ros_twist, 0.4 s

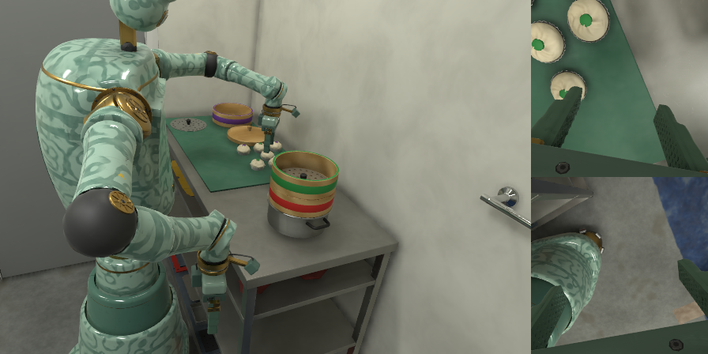R 239 -380 892, -1 0 -100, 1 -100 0, 110. L 486 263 1008, 1 -1 -100, -37 -93 1, 72. Base. Camera 178 -1012 1579, 21 86 -47, 98 -18 10

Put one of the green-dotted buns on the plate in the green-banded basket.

right_twist: {linear: {x: 0.000, y: 0.000, z: 0.000}, angular: {x: 0.00, y: 0.00, z: 0.00}}
right_gripper: {position: 0.110}
left_twist: {linear: {x: -0.036, y: 0.177, z: -0.150}, angular: {x: 0.00, y: -0.02, z: -0.12}}
left_gripper: {position: 0.072}
cmd_vel: {linear: {x: 0.000, y: 0.000}, angular: {z: 0.000}}
